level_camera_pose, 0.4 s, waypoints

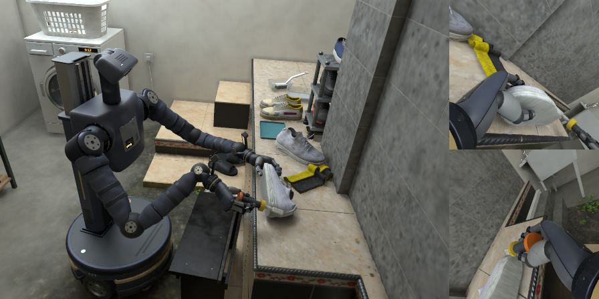R 143 794 926, 96 28 5, 1 12 -99, 17, tips 15 31 124, 24 64 126, 6 63 125, -10 43 56, -22 42 51. L 240 822 1152, 11 8 -99, -99 3 -11, 53, tips 15 -12 124, 21 -78 125, 4 -82 125, -12 -79 122, -27 -77 109. Base. Camera 1564, 3 53 85, 100 -6 0
R536698482596528505501512401017t500500500i500500500m500500500r500500500l500500500 L560705538511508401401503489053t500500500i500500500m500500500r500500500l500500500 B500500500

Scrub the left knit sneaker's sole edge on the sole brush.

R533697483596528504502505400002t500511497i498488496m500493497r500499500l500500501 L560706538511508401401503490038t499464491i499521496m501511498r501506499
